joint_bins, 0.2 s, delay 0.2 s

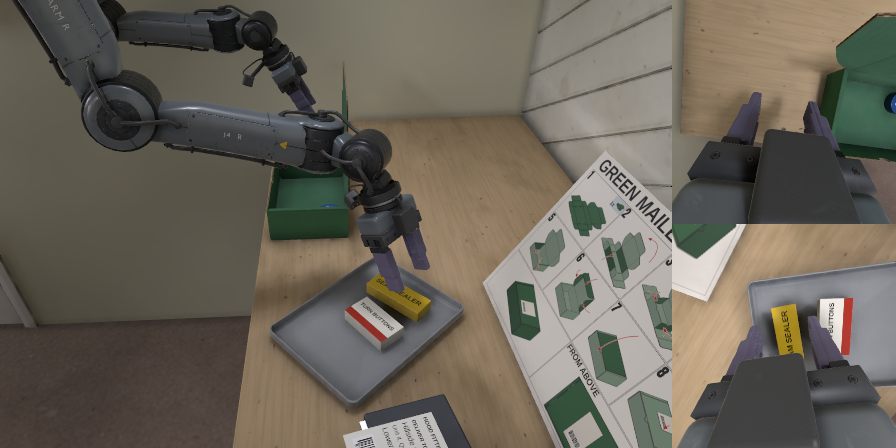R joints 8 7 3 71 31 -60 26, 499 -447 898, 23 -39 -89, -86 -52 0, 60. L joints -5 7 -19 99 -5 -64 10, 471 126 962, 46 -12 -88, -27 -96 0, 57. Torso joints 661. Base. Camera 230 -1010 1455, 21 78 -59, 96 -28 -3

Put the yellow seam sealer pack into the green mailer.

133 126 132 110 121 142 133 150 128 128 128 128 128 128 128 155 128 128 128 128
